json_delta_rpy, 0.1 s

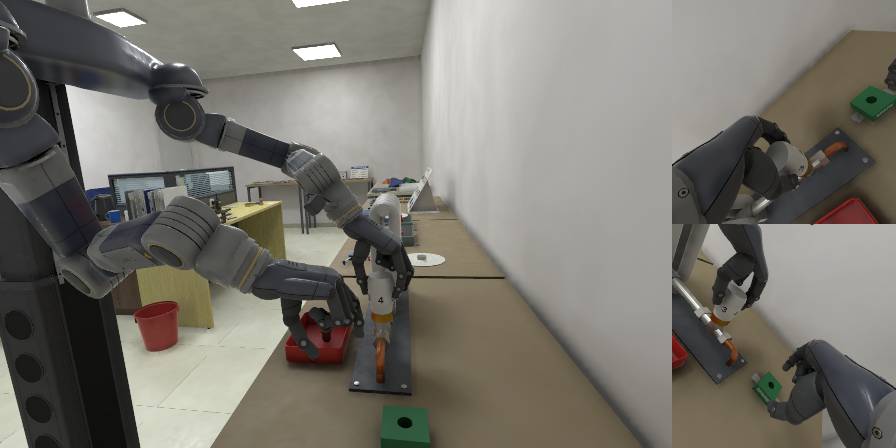R 491 -135 136, 31 5 -95, 89 32 31, 32, tips 15 14 124, 15 79 125, 6 44 74, -10 40 66, -21 39 59. L 542 51 134, 0 0 -100, -99 11 0, 39, tips 14 -18 124, 23 -73 125, 5 -72 125, -10 -43 56, -22 -42 51. Base. Camera 588 -559 375, -19 96 -19, 98 19 -6

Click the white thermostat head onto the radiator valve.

{"left": {"position": {"x": 0.4, "y": 0.7, "z": -0.6}, "grip": 0.26, "thumb": {"thumb_x": -2.4, "thumb_y": 21.4, "thumb_z": 10.5}, "index": {"index_x": 1.6, "index_y": -11.0, "index_z": 3.5}, "middle": {"middle_x": -0.1, "middle_y": -9.2, "middle_z": 3.7}}}
